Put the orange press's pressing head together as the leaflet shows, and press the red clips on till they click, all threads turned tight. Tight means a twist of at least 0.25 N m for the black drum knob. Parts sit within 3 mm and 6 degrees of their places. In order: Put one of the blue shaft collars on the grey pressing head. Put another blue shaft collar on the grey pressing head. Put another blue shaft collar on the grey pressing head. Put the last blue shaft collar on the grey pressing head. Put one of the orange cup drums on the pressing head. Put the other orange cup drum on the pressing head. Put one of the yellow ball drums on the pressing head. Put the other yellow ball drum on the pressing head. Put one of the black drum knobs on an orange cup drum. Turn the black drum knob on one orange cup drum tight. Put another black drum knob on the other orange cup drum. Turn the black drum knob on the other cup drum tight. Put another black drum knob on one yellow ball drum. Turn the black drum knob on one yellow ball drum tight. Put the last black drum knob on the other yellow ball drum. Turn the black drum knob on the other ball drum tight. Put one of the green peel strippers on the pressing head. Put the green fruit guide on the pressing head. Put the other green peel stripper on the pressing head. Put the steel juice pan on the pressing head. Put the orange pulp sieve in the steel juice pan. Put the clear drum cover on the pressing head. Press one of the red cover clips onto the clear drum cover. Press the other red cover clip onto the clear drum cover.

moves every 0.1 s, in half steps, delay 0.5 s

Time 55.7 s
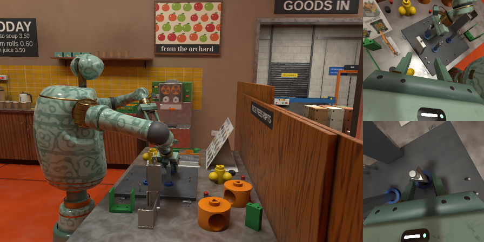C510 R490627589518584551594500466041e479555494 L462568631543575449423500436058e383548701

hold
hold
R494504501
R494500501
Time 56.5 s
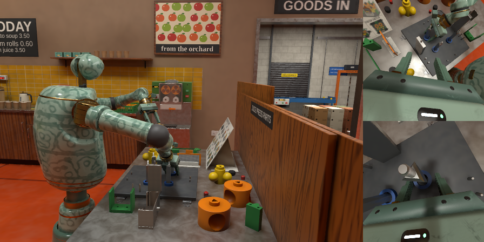C510 R490628589519584552594500466057e479555494 L462568631542575449423500436058e383548701

R504390498496522502500e506436502
R507390493496526502500
R522396484495528504500
R537406470495530504500
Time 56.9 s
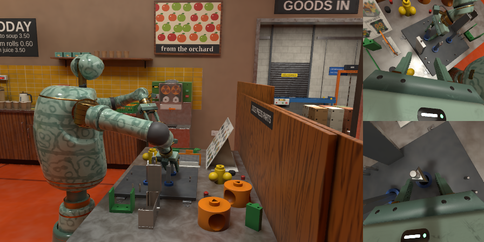C510 R490619589521584550592500461057e480551493 L462568631543575449423500436058e383548701

R558428453495530504500
R575454441495530504503
R584478432495528504500
R586492429495524504500
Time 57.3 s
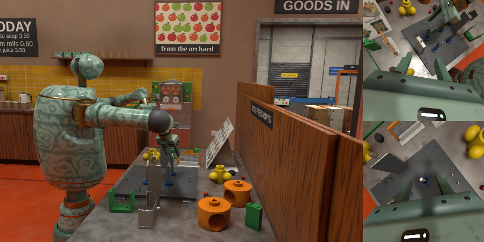C510 R492597587527586543584500446060e480538493 L462568631543575449423500436058e383548701

R588498430495522504500
R586500432496524505500e492492484
R585500431498524503500
R585500431496524502500
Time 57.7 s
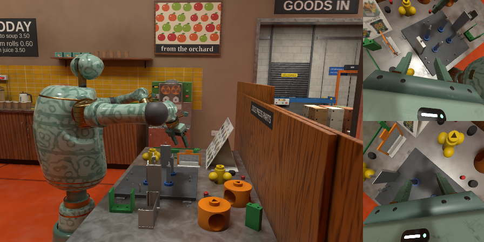C510 R507586576533588533571500429063e478533487 L462568631543575449423500436058e383548701

R585502431496524502500
R585502431498524503503
R584510432498524503500
R581520433496524505500
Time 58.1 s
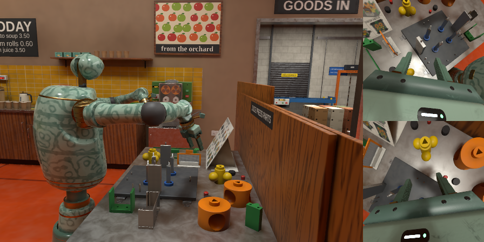C510 R525586562535590526558501418063e476532483 L462568631543575449423500436058e383548701

R579534436495526504500
R573546440496526502500
R564560445498524503500
R557568452498522503500
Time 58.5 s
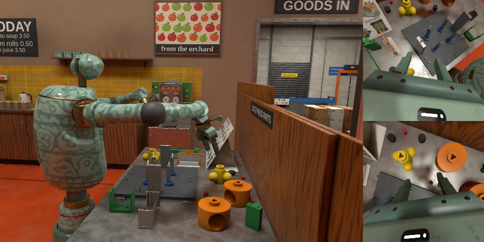C510 R544587547535592518543501410066e476533484 L462568631543575449423500436058e383548701

R542560466498518503500
R525544479499514502500
R511522491
hold
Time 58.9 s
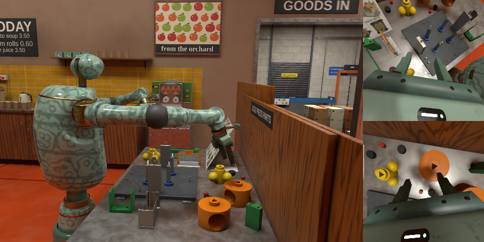C510 R560596535534593510526501403066e480538491 L462568631543575449423500436058e383548701

hold
hold
hold
R502526504500498500500
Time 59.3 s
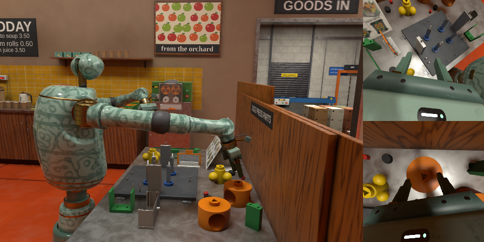C510 R566606529533594506516501401066e482543499 L462568631543575449423500436058e383548701

R505550506500496500500
R504556505500496500500
R500544503
R498524499
hold
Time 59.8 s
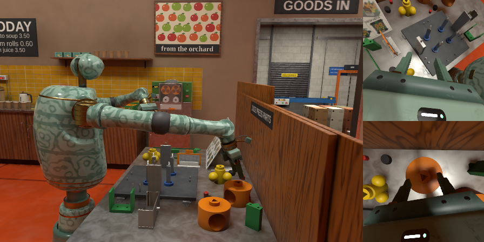C510 R567606529534594506516500401066e482545500 L462568631543575449423500436058e383548701

hold
R500500500500500500460
R500500500500500500460
R500500500498500499460
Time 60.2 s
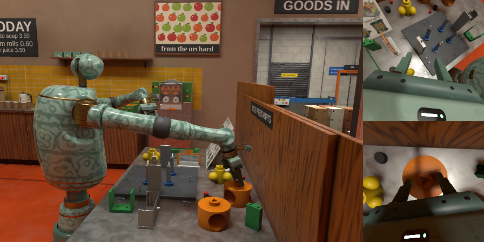C510 R567617531533594506518500402066e482550504 L462568631542575449423500436058e383548701

R499500502498500499490
R498500499500500500490
R498500499500500500490
hold
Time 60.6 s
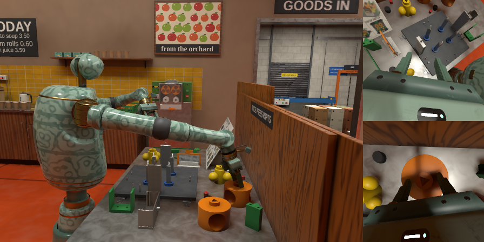C510 R567617530534594507518501402041e482550504 L462568631543575449423500436058e383548701

R500500500
hold
hold
hold
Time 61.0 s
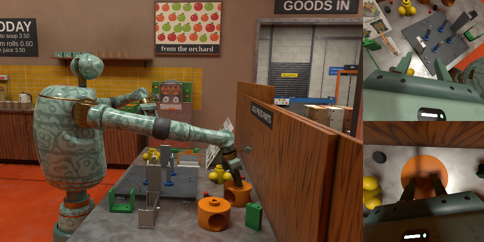C510 R567617530534594507518501402041e482550503 L462568631543575449423500436058e383548701

R499474502
R495446504
R486416512500496500500
R474398518500494500500
R471392523501494498500
R470394525501494498500
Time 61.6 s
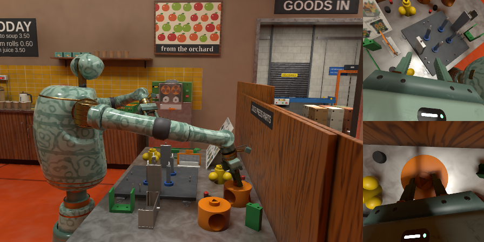C510 R567616531533594506518500402041e482549503 L462568631542575449423500436058e383548701

R462400532500494500500
R453406538500492500500
R442420547501492498500
R431436554503492500500
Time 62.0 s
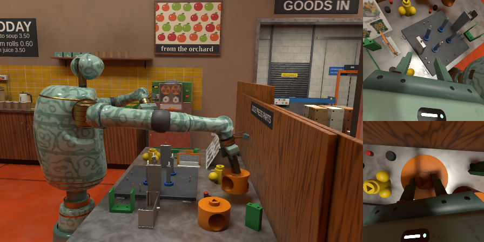C510 R563597534533594507521500402041e481539496 L462568631542575449423500436058e383548701

R423458562503492500500
R417474566502492501500
R415486569500494500500e498482503
R415490569500494500500e498482506
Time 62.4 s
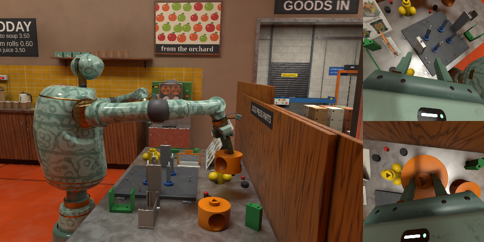C510 R553579541533594508526499404041e479529491 L462568631542575449423500436058e383548701

R412494570500492500500e500484510
R411494569502492501500
R411494569503494500500
R411498569502494501500
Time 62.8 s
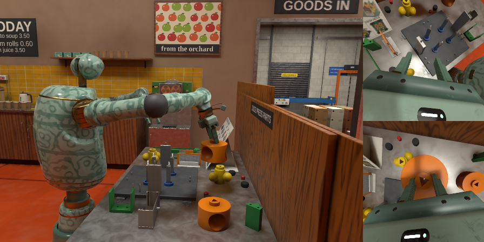C510 R536573554532594510531500405041e478525489 L462568631542575449423500436058e383548701

R414498568500492500500
R414500568500492500500
R415504567500492500500
R420508563502494501500
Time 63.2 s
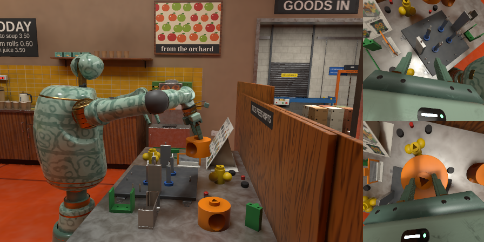C510 R518573568532594512536500407041e478522493 L462568631542575449423500436058e383548701

R435508549503496500500
R457504533501496498500
R477500515
hold
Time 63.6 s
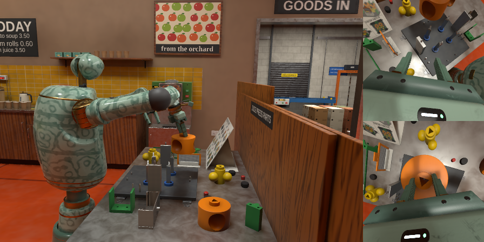C510 R500574581531594513540500409041e480521502 L462568631542575449423500436058e383548701

hold
hold
hold
hold
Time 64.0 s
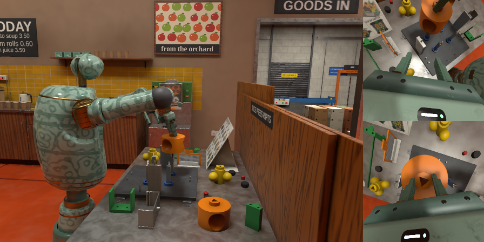C510 R490576589531594515543500410041e482520510 L462568631542575449423500436058e383548701

hold
R501518498499502502500
R501538498
R501546498
R498538499
R497528498
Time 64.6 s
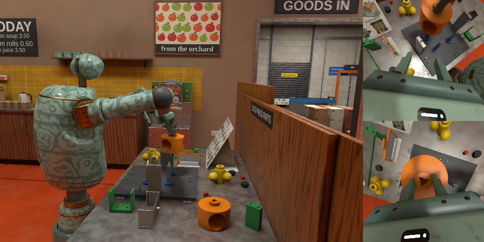C510 R490576589531594515543500410041e482521510 L462568631543575449423500436058e383548701

R497518498
R498508499
hold
hold
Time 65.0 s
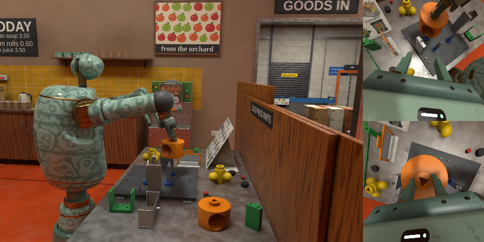C510 R491585589531594514542500409041e483525510 L462568631542575449423500436058e383548701

hold
R498520499
R498546499
R498568499
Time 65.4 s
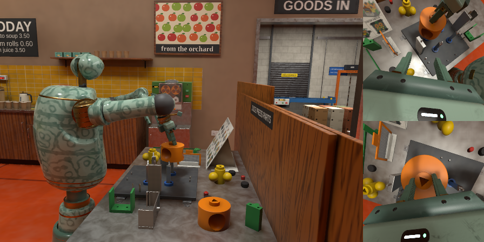C510 R491588589530594514542500409041e483527510 L462568631542575449423500436058e383548701

R498570499
R498562499e503530510
R497544500
R498522499
hold
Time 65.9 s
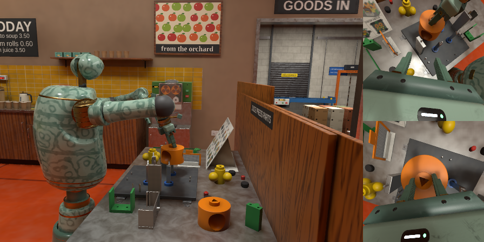C510 R491594589530594514542500409041e484532511 L462568631543575449423500436058e383548701

hold
hold
R498500499499500502513
hold
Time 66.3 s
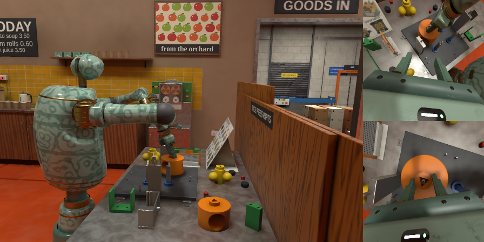C510 R491607589530594514542500409041e484537512 L462568631542575449423500436058e383548701

hold
hold
R498496499
R498474499500502500500
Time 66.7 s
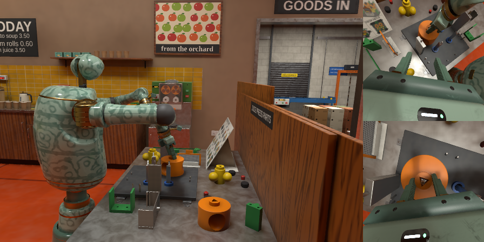C510 R491607589530594514542500409042e484537512 L462568631543575449423500436058e383548701

R501448496500508500500
R509432477499522504500
R518436451499534509503
R529460422499540509500
R536486403499540509504
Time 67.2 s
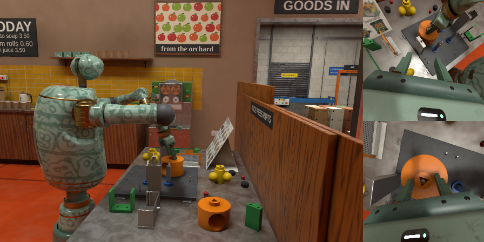C510 R491605589530595514541500409054e484536512 L462568631542575449423500436058e383548701

R540500393499538509500
R541500392499538509505
R543500393499538509500
R540500393499538509500
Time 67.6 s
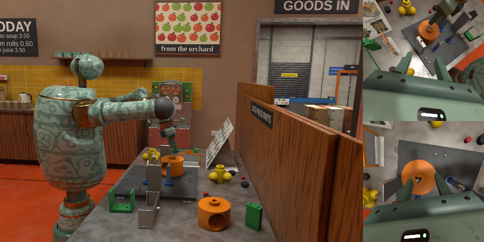C510 R494593579528596507521501402054e483530504 L462568631543575449423500436058e383548701

R539500395499538509500
R539500395500538507503
R539500395500538507500e469502448
R539500395503536507500e468500452
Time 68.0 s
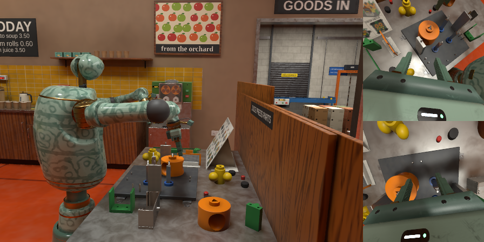C510 R503593557522598500493501400059e478531487 L462568631543575449423500436058e383548701

R541498396503536507500
R540500398503538507500
R540504398503538507500
R538510397504540505503
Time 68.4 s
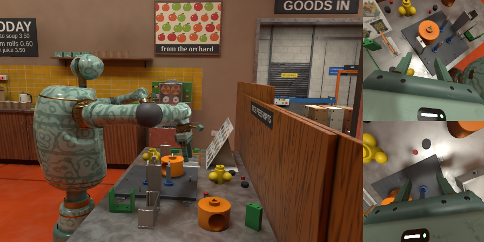C510 R512593535515599495466500406062e471533475 L462568631543575449423500436058e383548701

R538520399505540506500
R538530404505538506500
R536542410504538505500
R531548416505536504500
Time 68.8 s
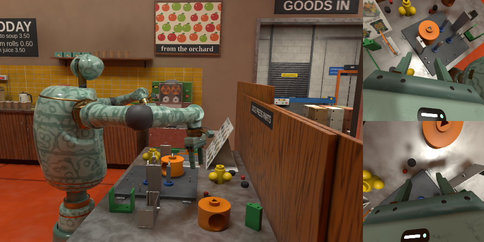C510 R521594514508600495442500418062e465534467 L462568631543575449423500436058e383548701

R524544436504530501500
R516532457503520500500
R508518481500510500500
hold
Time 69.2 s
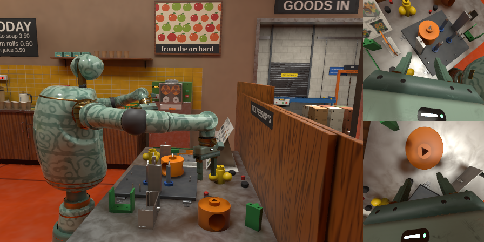C510 R529600494501600498421500438065e464537465 L462568631543575449423500436058e383548701

hold
hold
hold
R500508503500508500500
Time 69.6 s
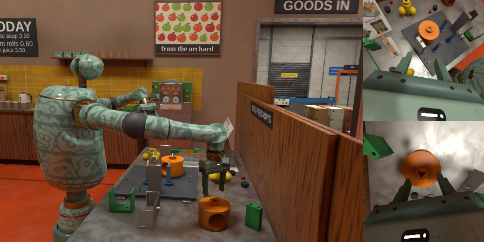C510 R533607484500600500412500452065e465540466 L462568631543575449423500436058e383548701

R504518505500516500500
R504532508500520500500
R504542508500520500500
R502542504500514500500
R500534503
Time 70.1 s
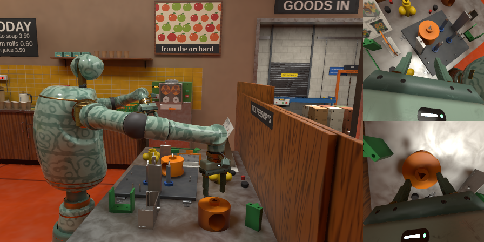C510 R533607484500600500412500452065e465540466 L462568631543575449423500436058e383548701

R499518502
hold
hold
R498502499500500500460
